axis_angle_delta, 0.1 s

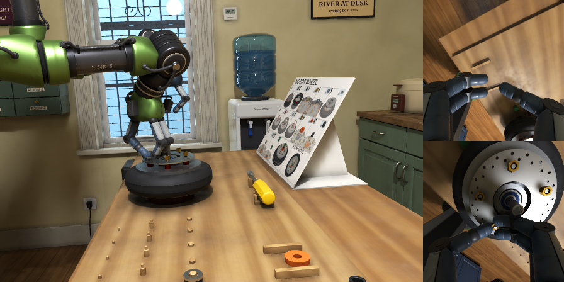R 403 -23 108, 0 0 -100, 82 -57 0, 0, tips 0 -10 130, 12 8 131, -12 8 131. L 445 361 169, 0 0 -100, 87 -49 0, 16, tips 0 17 129, 12 -16 131, -12 -15 131. Base. Camera 486 -800 284, 7 98 -18, 100 -8 -4

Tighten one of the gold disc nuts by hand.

right position: 0.0 0.0 -0.2; gripper: 0.0; thumb: 0.0 0.3 -0.3; index: 0.0 -0.2 -0.1; middle: 0.0 -0.2 -0.1
left position: 0.0 0.0 0.0; gripper: 1.6; thumb: 0.0 0.0 0.0; index: 0.0 0.0 0.0; middle: 0.0 0.0 0.0
base: 0.0 0.0 0.0
